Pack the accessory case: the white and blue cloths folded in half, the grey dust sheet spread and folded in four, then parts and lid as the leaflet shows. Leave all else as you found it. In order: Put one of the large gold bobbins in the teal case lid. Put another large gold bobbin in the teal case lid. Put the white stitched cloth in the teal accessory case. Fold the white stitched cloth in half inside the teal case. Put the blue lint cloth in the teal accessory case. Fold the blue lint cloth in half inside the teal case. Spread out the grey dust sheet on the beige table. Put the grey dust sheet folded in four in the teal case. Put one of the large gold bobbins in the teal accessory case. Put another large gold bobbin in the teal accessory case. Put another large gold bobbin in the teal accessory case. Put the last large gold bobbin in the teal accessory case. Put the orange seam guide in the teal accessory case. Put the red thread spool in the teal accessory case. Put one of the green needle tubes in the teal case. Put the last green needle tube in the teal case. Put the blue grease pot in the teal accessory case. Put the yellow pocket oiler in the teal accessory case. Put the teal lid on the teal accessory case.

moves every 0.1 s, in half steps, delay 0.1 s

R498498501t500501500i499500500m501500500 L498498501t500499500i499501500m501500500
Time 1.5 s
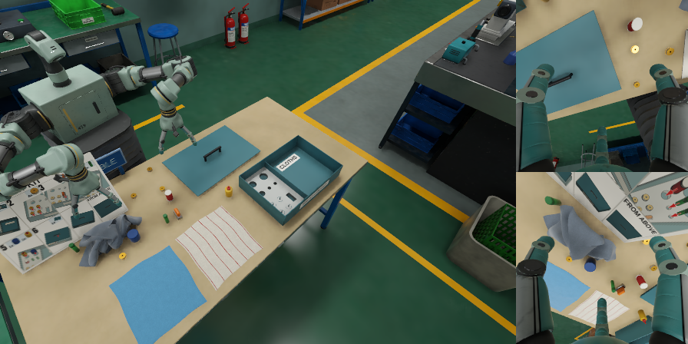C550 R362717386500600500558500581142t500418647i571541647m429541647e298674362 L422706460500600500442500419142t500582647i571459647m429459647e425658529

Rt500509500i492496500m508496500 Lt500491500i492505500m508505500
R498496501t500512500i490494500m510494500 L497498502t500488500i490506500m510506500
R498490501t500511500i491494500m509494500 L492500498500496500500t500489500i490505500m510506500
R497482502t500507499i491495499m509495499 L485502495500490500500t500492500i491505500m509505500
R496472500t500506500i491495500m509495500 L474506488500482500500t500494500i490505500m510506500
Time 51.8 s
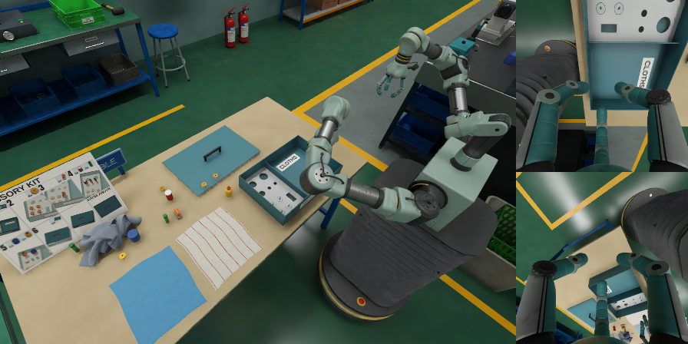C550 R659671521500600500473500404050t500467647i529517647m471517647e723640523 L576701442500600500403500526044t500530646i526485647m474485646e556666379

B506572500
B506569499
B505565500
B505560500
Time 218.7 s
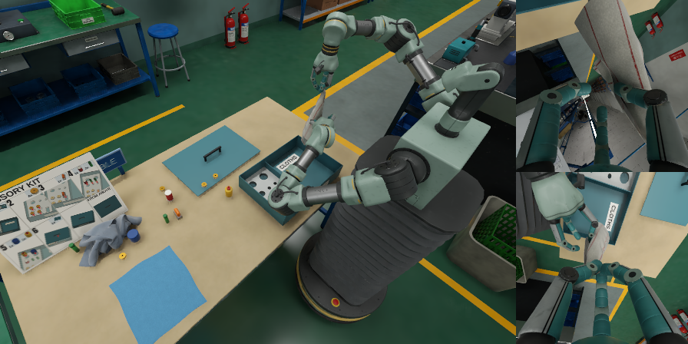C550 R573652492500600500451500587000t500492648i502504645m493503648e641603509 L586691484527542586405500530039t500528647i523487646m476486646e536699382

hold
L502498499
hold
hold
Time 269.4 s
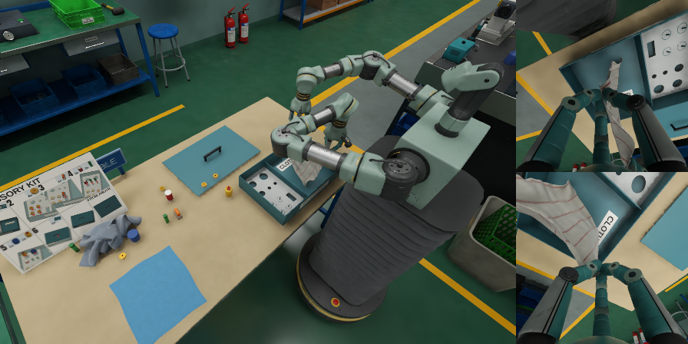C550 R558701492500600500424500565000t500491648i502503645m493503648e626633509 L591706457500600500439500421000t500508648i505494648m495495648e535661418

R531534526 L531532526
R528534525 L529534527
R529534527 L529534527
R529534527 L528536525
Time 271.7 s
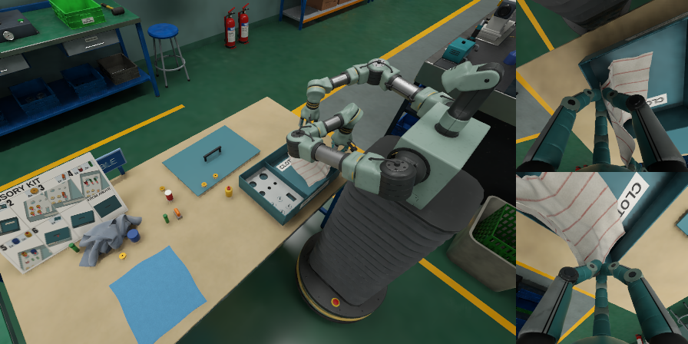C550 R574723508500600500424500565000t500491648i502503645m493503648e641647522 L607728473500600501439501421000t500508648i505494648m495495648e551675432

hold
R501496497
L501496497
R500494496 L500496496
R496490493 L496490493
R490482488 L490480488
R481472481 L481466481
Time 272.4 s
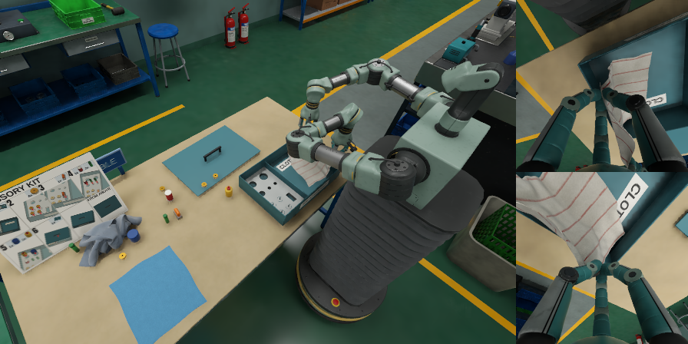C550 R573722507500600500424500565000t500491648i502503645m493503648e641647522 L607727472500600501439501421000t500508648i505494648m495495648e551675431

R471458473 L471450473
R462450467 L462440467
R457444463 L457432463
R456442461 L456432461
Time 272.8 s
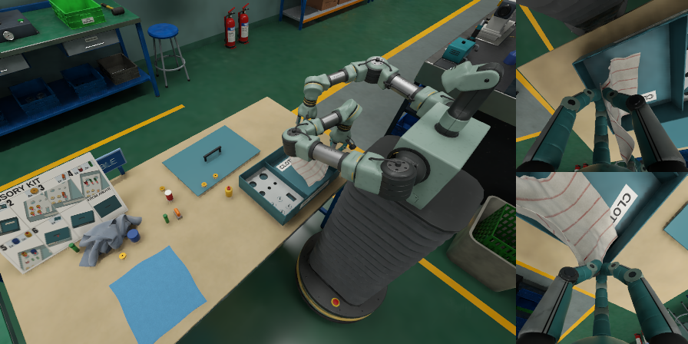C550 R568716503500600500424500565000t500491648i502503645m493503648e636643519 L602719469500600501439501421000t500508648i505494648m495495648e546671429

R456442461 L456430461
R456440461 L456430461498500501500
R457442463 L457430463
R459444462 L459434462
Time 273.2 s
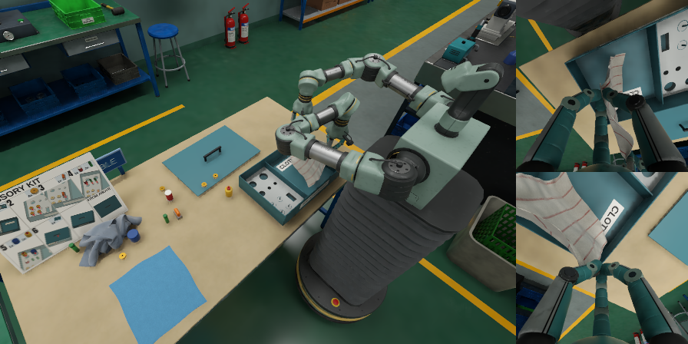C550 R560706497500600500424500565000t500491648i502503645m493503648e629638513 L594708463500600501439501421000t500508648i505494648m495495648e539663423

R462452463 L461440461
R462458463 L461448461
R464468462 L462456463
R465474460 L465464463
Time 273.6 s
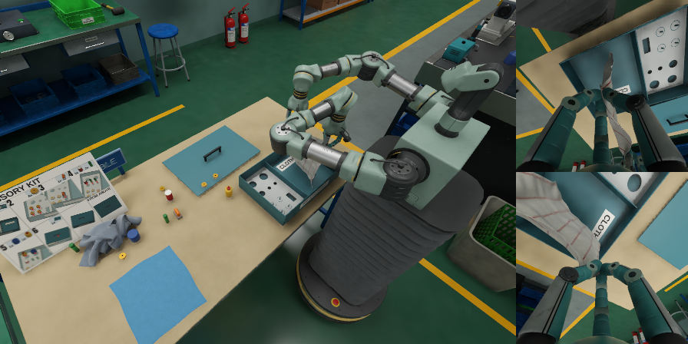C550 R553699492500600500424500565000t500491648i502503645m493503648e623633506 L587699457500600501439500421000t500508648i505494648m495495648e533655417

R466480462 L466468462
R467480464 L468470461
R467482464 L469470463
R473486465 L471476466
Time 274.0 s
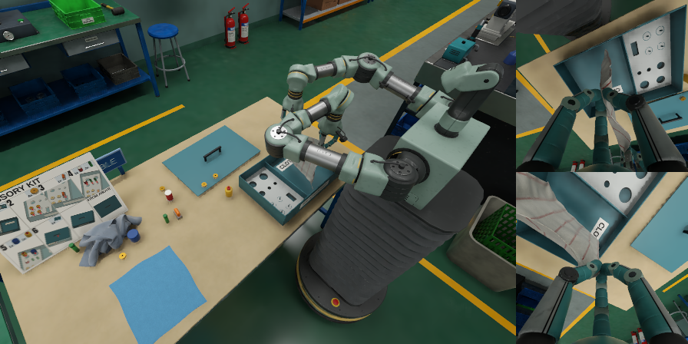C550 R547696485500600500424500565000t500491648i502503645m493503648e617631499 L580693450500600501439500421000t500508648i505494648m495495648e528651409

R480494472 L477486475
R488504481 L486498483
R498516494 L497512495
R506524501 L504522502
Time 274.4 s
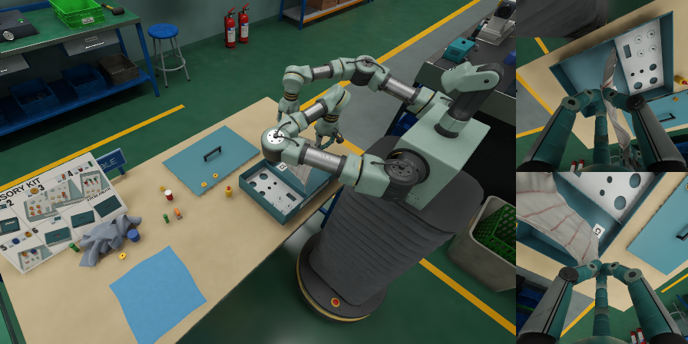C550 R542695481500600500424500565000t500491648i502503645m493503648e612631493 L576692446500600501439500421000t500508648i505494648m495495648e525649402

R509528506 L509528506
R513528509 L513528509
R516526511 L516524511
R522522517 L520520516
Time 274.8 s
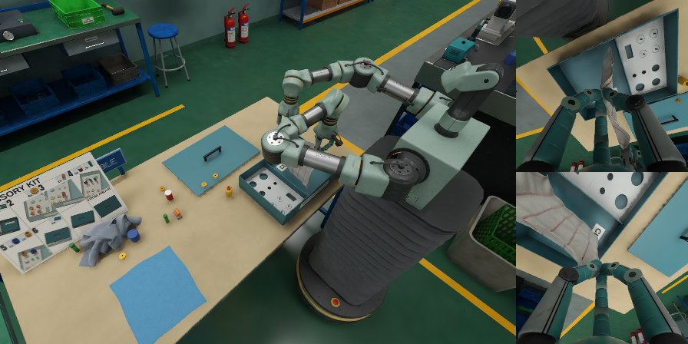C550 R543700482500600500424500565000t500491648i502503645m493503648e613634494 L577696447500600500439500421000t500508648i505494648m495495648e526652403

R527516523 L526516522
R529512527 L529514527
R533510529e520516532 L533512529
R533510529 L533510529
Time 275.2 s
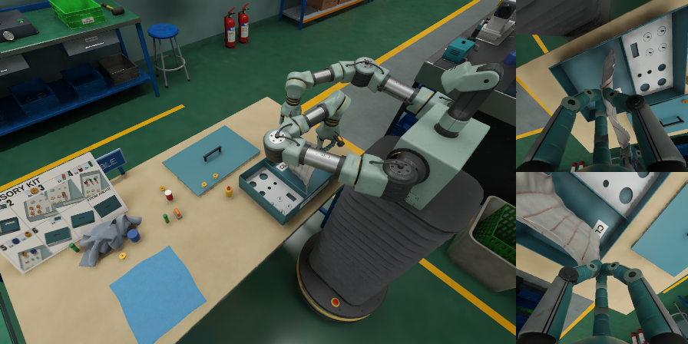C550 R547703486500600500424500565000t500491648i502503645m493503648e616636499 L581700451500600500439500421000t500508648i505494648m495495648e528655407

R533510529 L533510529
R532512527 L530512528
R532516527 L530516528
R532520527 L529520527
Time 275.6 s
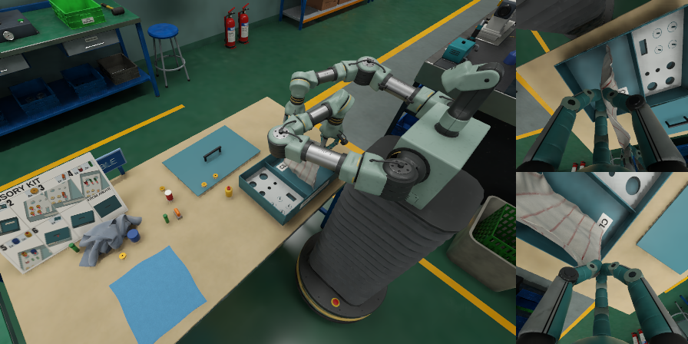C550 R552706491500600500424500565000t500491648i502503645m493503648e620637504 L586702456500600500439500421000t500508648i505494648m495495648e531656413

R532526527 L531526526
R529530527 L531530526
R529534527 L531532526
R529534527 L529534527
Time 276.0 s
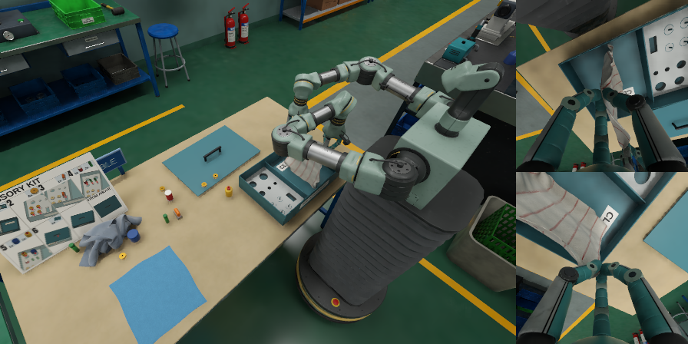C550 R557710495500600500424500565000t500491648i502503645m493503648e625640509 L590707460500600500439500421000t500508648i505494648m495495648e535659419

R531534526 L529534527
R531534526 L529534527
R531534526 L529534527
R529534527 L529534527
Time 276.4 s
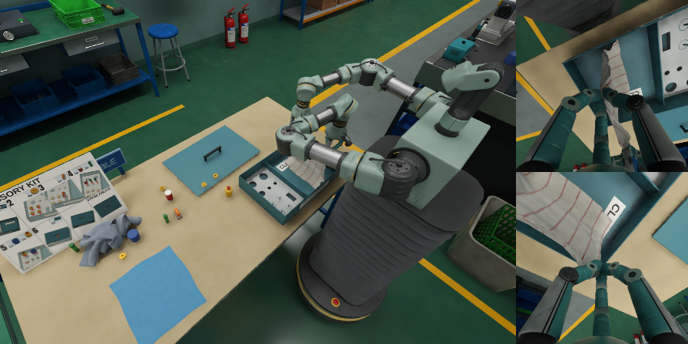C550 R561717500500600500424500565000t500491648i502503645m493503648e629643513 L595713465500600500439500421000t500508648i505494648m495495648e539664423

R528534525 L528534525
R528534525 L528534525
R527532523 L528532525
R527530523 L526530522
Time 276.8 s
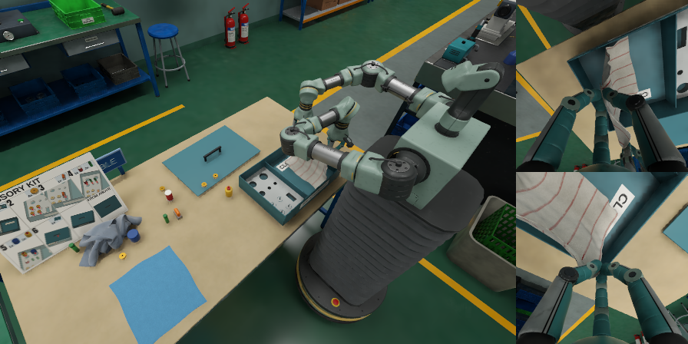C550 R566723504500600500424500565000t500491648i502503645m493503648e633647517 L600719469500600500439500421000t500508648i505494648m495495648e544668427

R521524518 L521524518
R518518513 L515518512
R510508505 L510510508
R506504501
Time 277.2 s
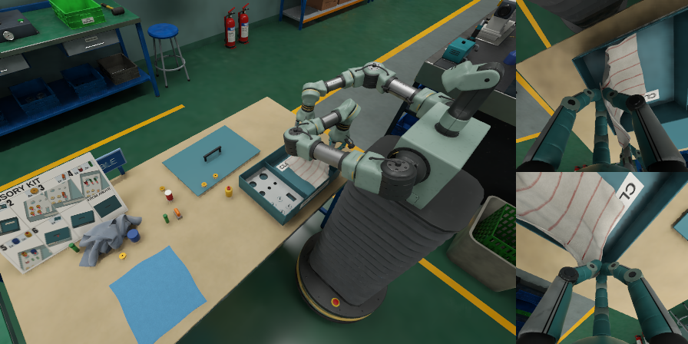C550 R569727508500600500424500565000t500491648i502503645m493503648e636649519 L603723473500600500439500421000t500508648i505494648m495495648e548671430

hold
L501498497
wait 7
R502498496 L502500496
R501502494 L501504494500498500500
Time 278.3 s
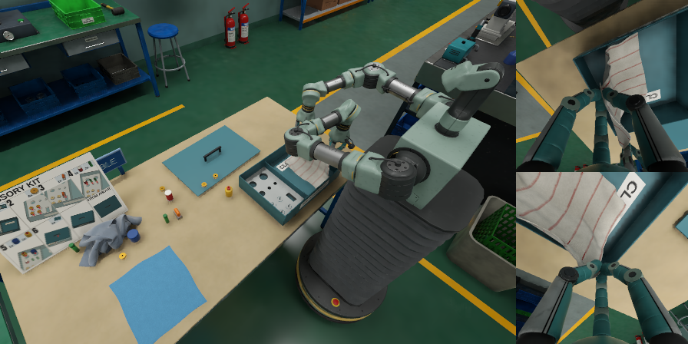C550 R569728508500600500424500565000t500491648i502503645m493503648e637650519 L603724473500600500439500421000t500508648i505494648m495495648e548672431

R502508492 L502510492499496498500
R501516487 L500516488499494498500
R502520485 L499522484498492497500
R500524481 L500526481498492497500
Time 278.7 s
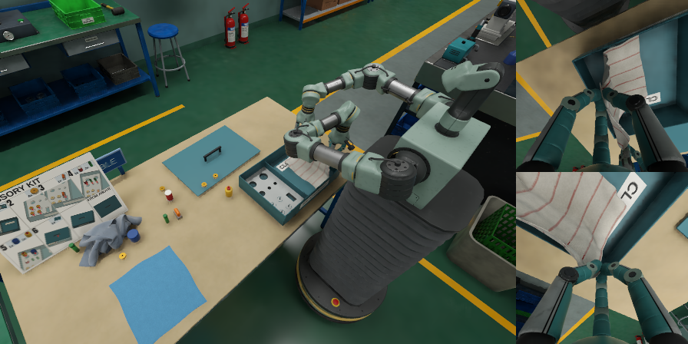C550 R569730507500600500424500565000t500491648i502503645m493503648e637651519 L603726472501600500441500419000t500508648i505494648m495495648e548673430

R499526479 L498528478496490498500
R494528475 L494528475496490498500
R493530474499502498500 L489528471496490498500
R489530471 L485528469495490496500
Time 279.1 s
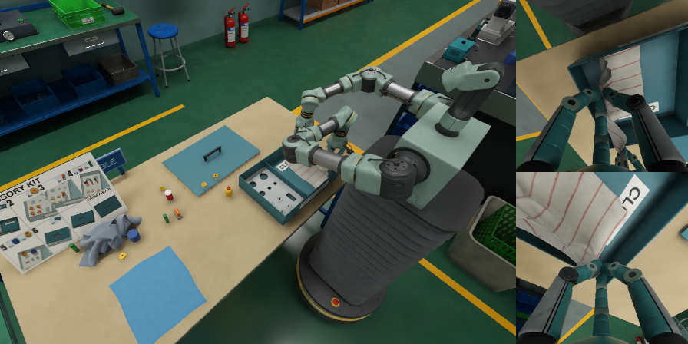C550 R569735504500600500424500565000t500491648i502503645m493503648e635654518 L602731469502600498445499416000t500508648i505494648m495495648e547677427

R486528471496504498500 L484530468495490496500
R485528469 L481530467495490496500
R486530471497504499500 L481530467498490497500
R486530471499504498500 L482530469498490497500
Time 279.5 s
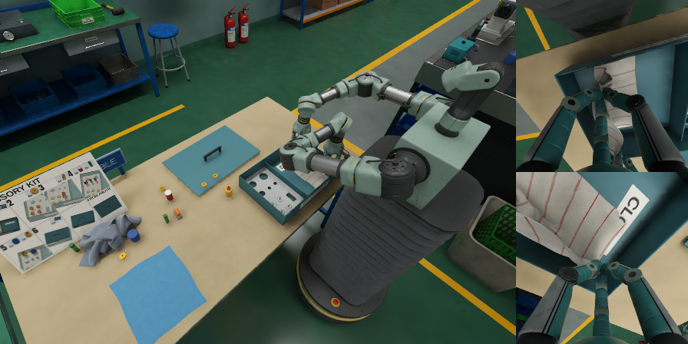C550 R566740499501600498425502567000t500491648i502503645m493503648e632658515 L599736464505600495450498413000t500508648i505494648m495495648e545682421

R486530474499504498500 L482528471496492498500
R486530474499504498500 L483530473496494498500
R485530476499504498500 L481530474496494498500
R485532476 L481532474
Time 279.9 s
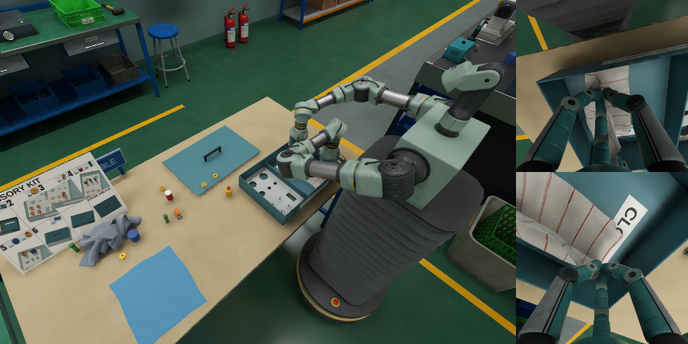C550 R563745495502600497427503568000t500491648i502503645m493503648e628662511 L596742459507600493454497411000t500508648i505494648m495495648e543686415

R486532478499504498500 L482530476497494499500
R485530476 L482530476497496499500
R486530478499504498500 L483530477496496498500
R486530478 L483530477498496497500
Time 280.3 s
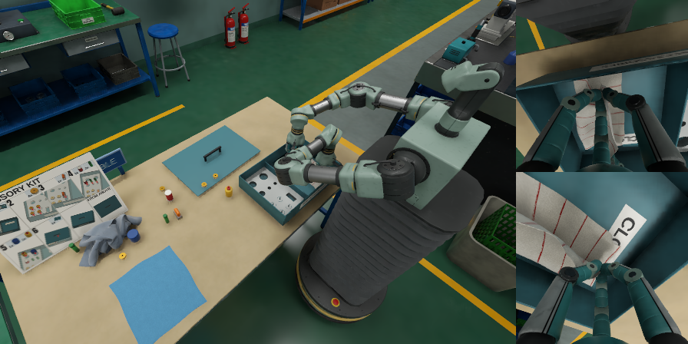C550 R560751491504600497428505570000t500491648i502503645m493503648e624666506 L593747455508599492457496410000t500508648i505494648m495495648e541689409

R487530480499504498500 L483528477498494497500
R488524481 L485524481
R491518487 L490518485
R496510490 L495510489498498501500
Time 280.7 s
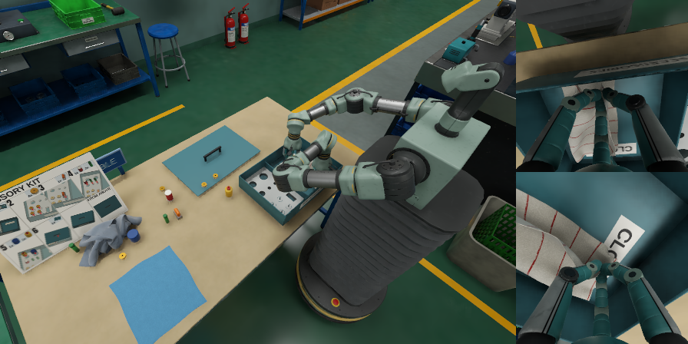C550 R558756488505600496430506571000t500491648i502503645m493503648e620671500 L590752452510599491459496409000t500508648i505494648m495495648e540692404

L498504494
hold
R502498499
hold
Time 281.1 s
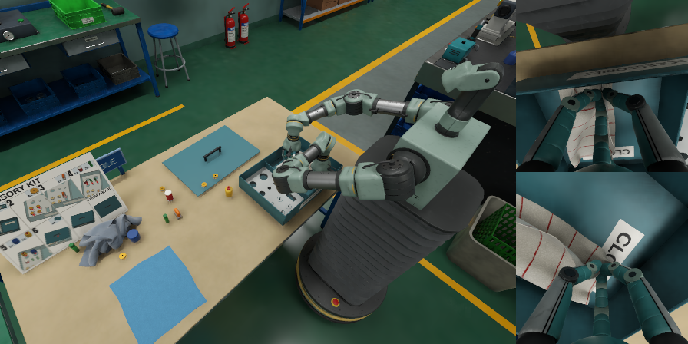C550 R557758488504600496430506571000t500491648i502503645m493503648e620672499 L589753451509599490460495409000t500508648i505494648m495495648e539693402

hold
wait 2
R504496500
hold
L506498501
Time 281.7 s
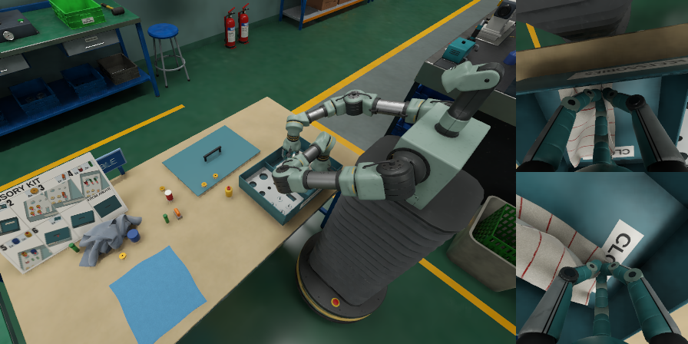C550 R557758487504600496430506571000t500491648i502503645m493503648e619672499 L589753451509599490460495409000t500508648i505494648m495495648e539693402

hold
hold
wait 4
L501498497
R501496497m537480464 Li485512489m516511489
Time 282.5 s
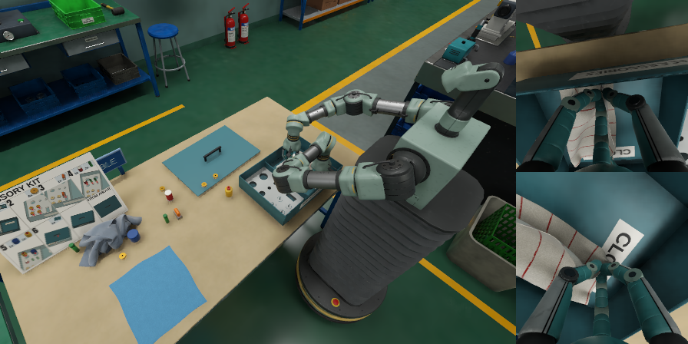C550 R557758488504600496430506571000t500491648i502503645m493503648e619672499 L589753451509599490460495409000t500508648i505494648m495495648e540693403

R500496496t500522484i480486482m527486476 L498498497t500491494i491508492m510507492
Rt500500494i502499496m504499492 L498498497t500504498i504500497m497500497
R500498496t500485498i519509502m487509498 L497496495t500512498i513495498m488495498
R498498497t500483499i522511503m484512499 Lt500513500i515494500m486494500
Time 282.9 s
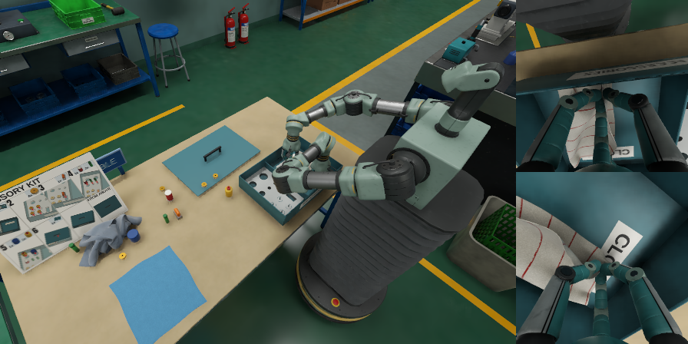C550 R556758487504600496430506571000t500489646i503503642m492502645e619672498 L589753451509599490460495409003t500511647i507495646m493495646e539693402

R495496496t500484501i519510504m484511502 L498494497t500510500i511495501
R495496496t500494500i508504501m492505501 L498494497t500504500i505498501m495497501
R496496498t500499501m498501501 L498494497i501499500
R496496498 L500494496
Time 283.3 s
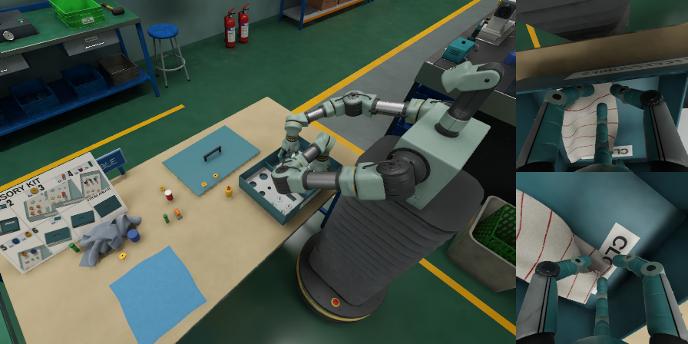C550 R555758487504600496430506571038t500473646i523513646m477514646e618672497 L588753450509599490460495409028t500523646i519489647m481489647e539693401

R496496498t500501500i499500500 L500494496t500499500
R495494496t500501500 L500494496
R495494496 L498494497
R493494497 L498492497
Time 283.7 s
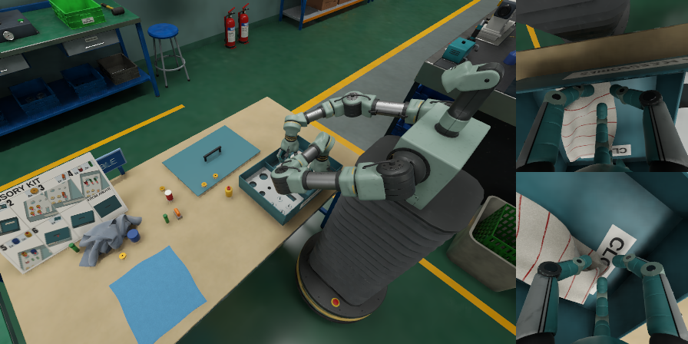C550 R554757486504600496430506571036t500474647i522513646m477513647e617672496 L587752449509599490460495409028t500522646i519489646m481489647e538692401

R494490499 L498488497
R495484496 L498484497
R495476496 L498476497
R494470494 L496470498
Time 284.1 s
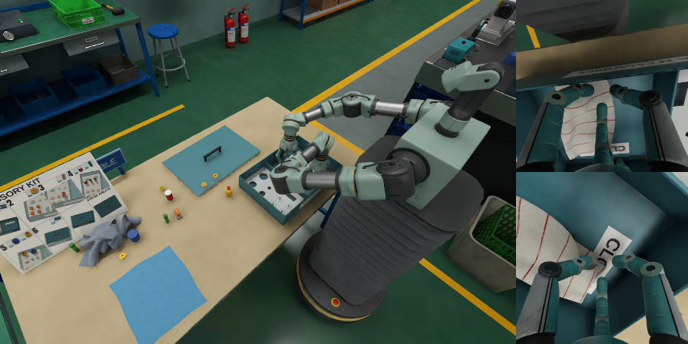C550 R552756486504600496430506571036t500474647i522513646m477513647e616672494 L587751449509599490460495409028t500522646i519489646m481489647e537691400

R494466494499502498500 L496466498
R497464495 L494464499500502500500
R496458498500506500500 L495460496500504500500
R501452502501512502500e503482512 L494456494503506501500
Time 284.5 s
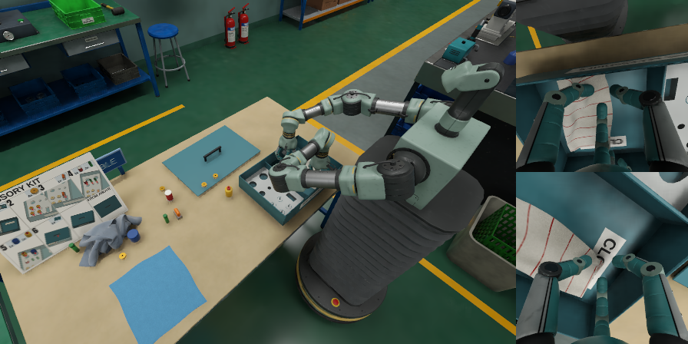C550 R551751485505600495430507572036t500474647i522513646m477513647e615669494 L585746449509599491459495409028t500522646i519489646m481489647e536689401

R505444504502518503500 L491452494505510504500
R509440506502524503500 L492450491505512504500
R510434508504526502500 L491446489506516506500
R510434508503530501500 L491446489505516504500
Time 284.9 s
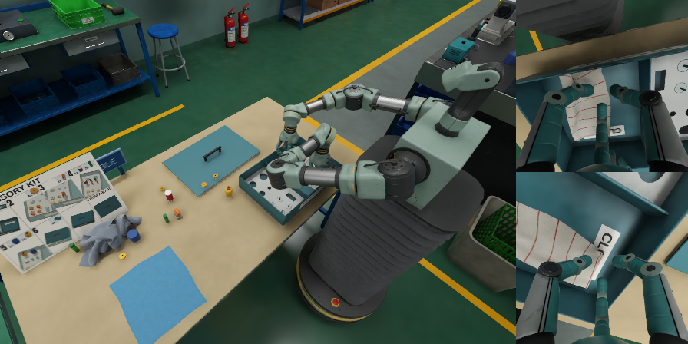C550 R551742486503600496438505579036t500474647i522513646m477513647e616664498 L584738448507599493454497411028t500522646i519489646m481489647e533683400

R510432508503530501500 L488444489506518506500
R510434508504530502500 L488446489506516506500
R510432508504530502500 L490444488506516506500
R511432510504530502500 L491444489506516506500
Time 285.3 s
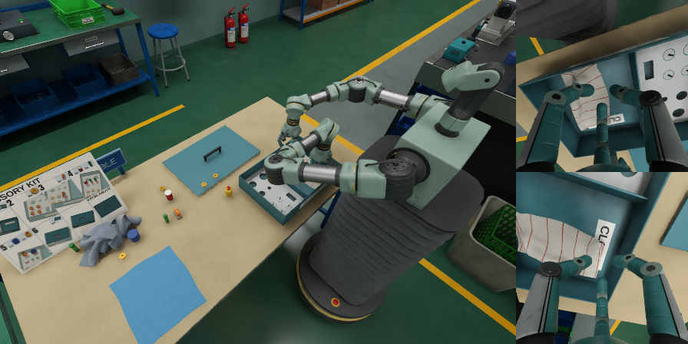C550 R552731487502600498453503588036t500474647i522513646m477513647e618657502 L581729446504600496446499416028t500522646i519489646m481489647e530677400

R511434510501530502500 L491446489505518504500
R510438508501528502500 L489448490505516504500
R509446506501524502500 L492456491505514504500
R508456505503518501500 L495464492505510504500
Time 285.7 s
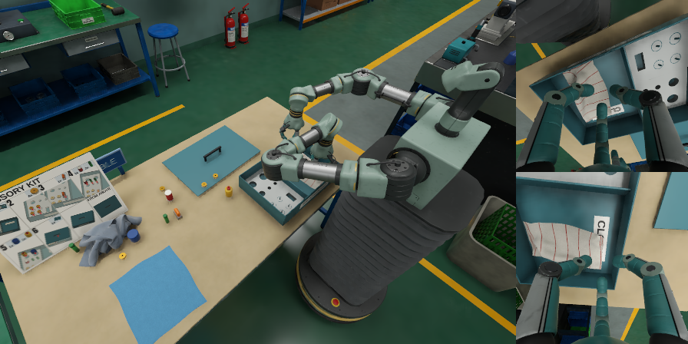C550 R553721489500600499468501595036t500474647i522513646m477513647e621650506 L579720444501600499438500421028t500522646i519489646m481489647e527669399

R507472503503512501500 L498476494
R504484502 L501486497501504502500
R503492501
hold
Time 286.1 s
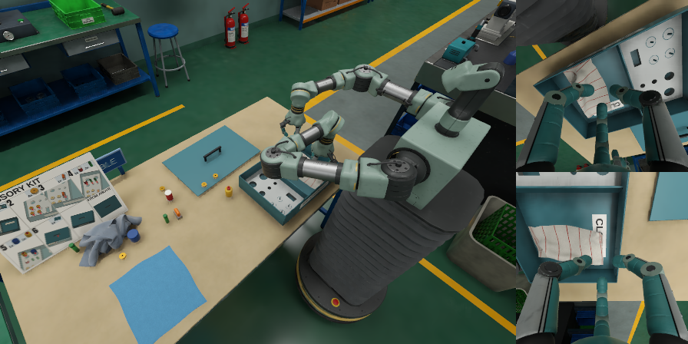C550 R554717490500600500475500597036t500474647i522513646m477513647e622646507 L578717444500600501435501424028t500522646i519489646m481489647e526666398

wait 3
R504498500
R506498501
R507498503
hold
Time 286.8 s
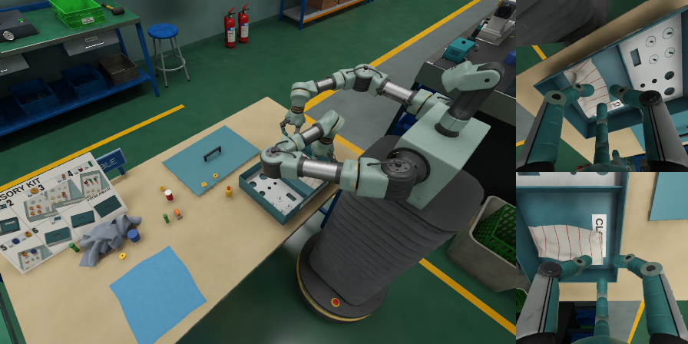C550 R554716490500600500475500597036t500474647i522513646m477513647e621646507 L578717444500600501435500424028t500522646i519489646m481489647e526666398

hold
hold
hold
B500501500
B500504500
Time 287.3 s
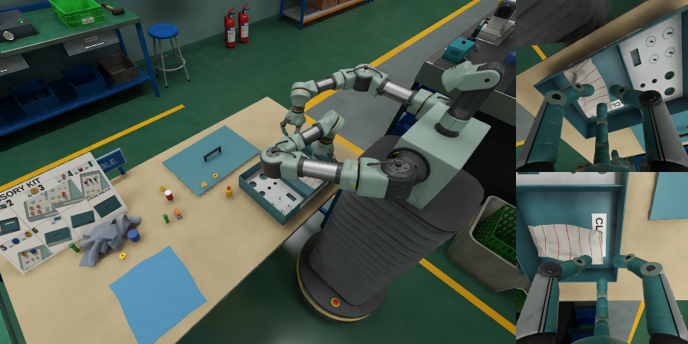C550 R554716490500600500475500597036t500474647i522513646m477513647e622646507 L578717444500600501435500424028t500522646i519489646m481489647e526666398

B500509500
B500514500
B500518500
L497498495 B499523500
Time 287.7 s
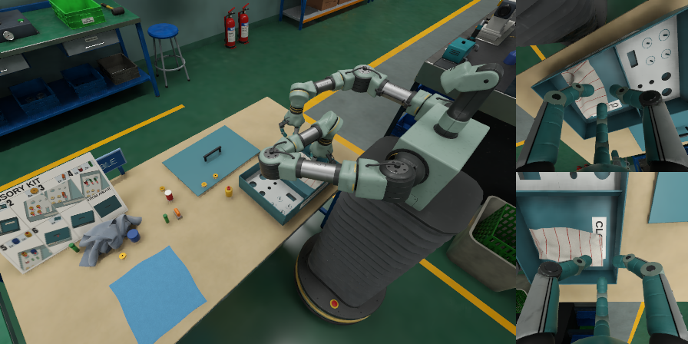C550 R551716488500600500475500597036t500474647i522513646m477513647e620646505 L576717441500600500435500424028t500522646i519489646m481489647e524666396

B499528500
B499533499
B500537499
B499541500
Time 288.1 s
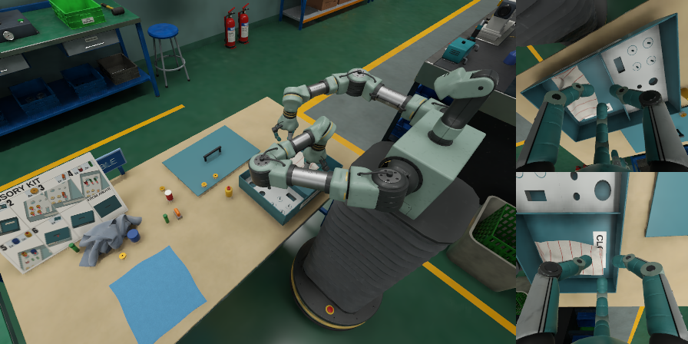C550 R543716479500600500475500597036t500474647i522513646m477513647e612646497 L567717433500600501435500424028t500522646i519489646m481489647e516666388

B499544500
B499548500
B500552500
B499556500
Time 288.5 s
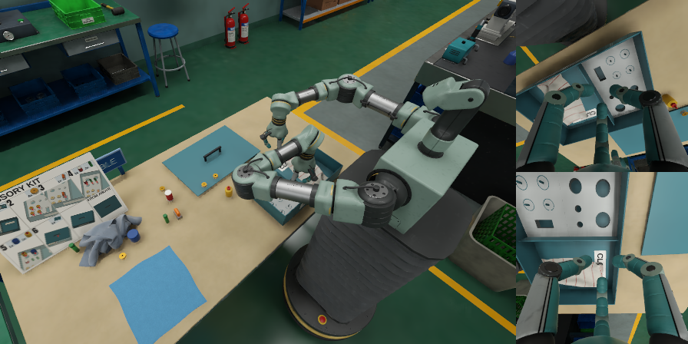C550 R530716466500600500475500597036t500474647i522513646m477513647e600646484 L554717420500600501435500424028t500522646i519489646m481489647e504666376

B499558499
B499561499
B499564500
B499566500
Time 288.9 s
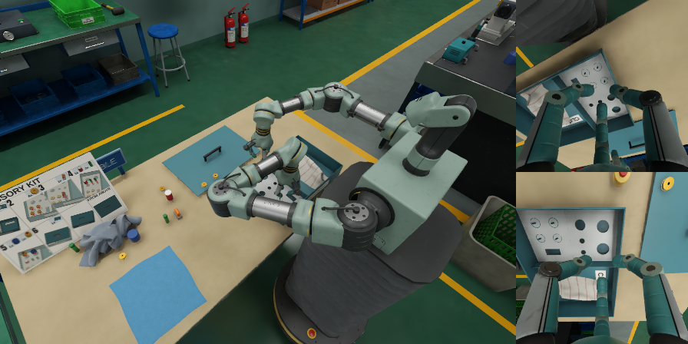C550 R513716449500600500475500597036t500474647i522513646m477513647e583646468 L537717403500600501435500424028t500522646i519489646m481489647e487666360

B499568500
B499569499
B499571499
B499572500
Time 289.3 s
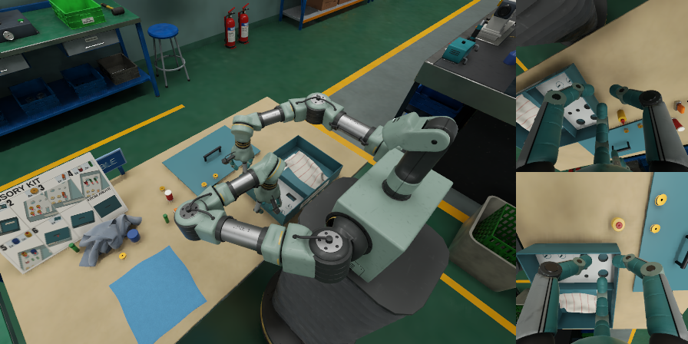C550 R494716430500600500476500597036t500474647i522513646m477513647e564646449 L517717383500600501434500425028t500522646i519489646m481489647e468666340

B498573500
B498573500
B499573499
B499572499
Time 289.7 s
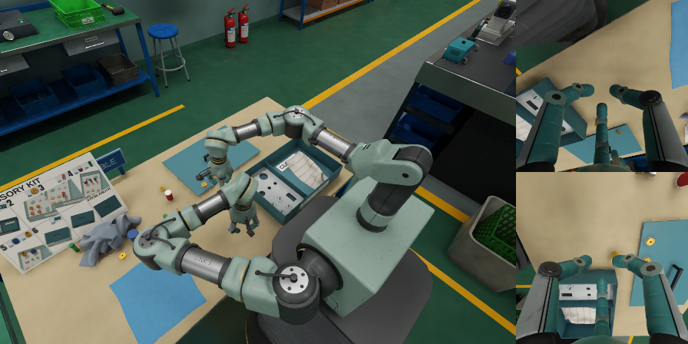C550 R473716409500600500476500597036t500474647i522513646m477513647e543646428 L496717362500600501434500425028t500522646i519489646m481489647e447666320

B499572499
B499571500
B499570500
B499568500
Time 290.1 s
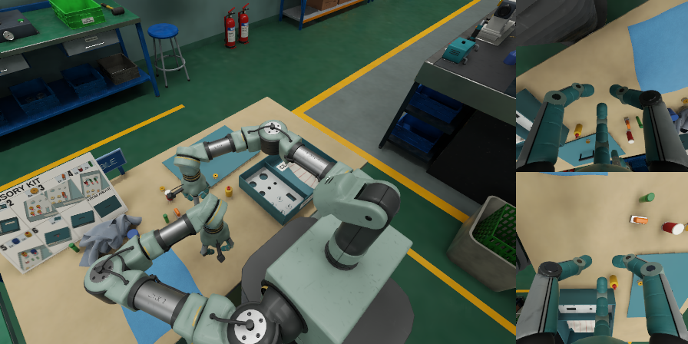C550 R452716389500600500476500597036t500474647i522513646m477513647e523646407 L476717342500600501434500425028t500522646i519489646m481489647e426666299

B499566500
B499564500
B498561499
B499558499
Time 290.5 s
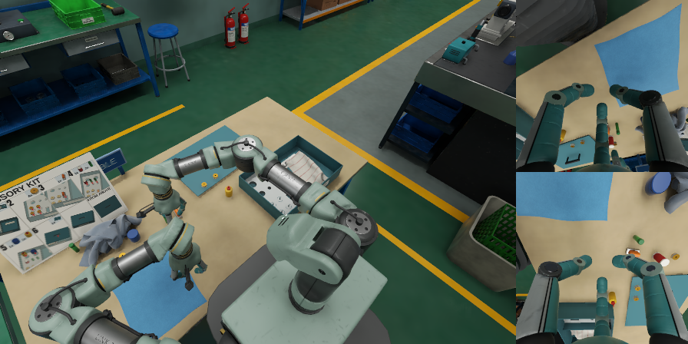C550 R433716370500600501476500597036t500474647i522513646m477513647e503646388 L457717323500600501434501425028t500522646i519489646m481489647e407666280

B499555500
B499553500
B499549500
B499545499
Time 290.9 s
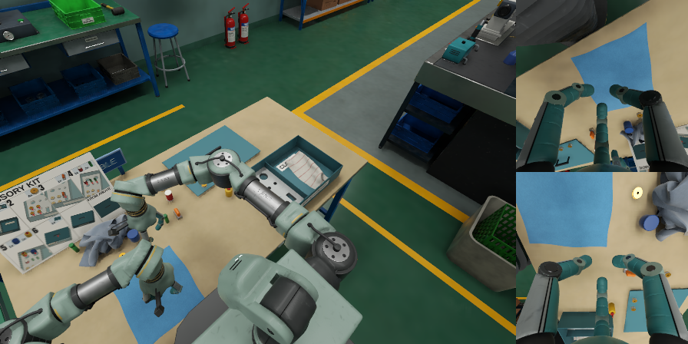C550 R417716354500600500476500597036t500474647i522513646m477513647e487646372 L441717308500600501434500425028t500522646i519489646m481489647e391666264

B499541500
B500537500
B500532500
B500528499
